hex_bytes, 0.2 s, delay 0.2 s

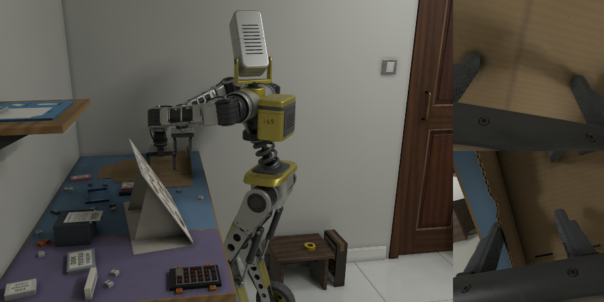R -224 613 2019, 2 98 -19, -99 -1 -15, 61. L -320 670 1929, -1 100 6, 99 0 15, 110. Base. Camera 685, 0 29 96, 100 1 0

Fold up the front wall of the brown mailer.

7DC8B688E800800800747800800800800800800000800800800
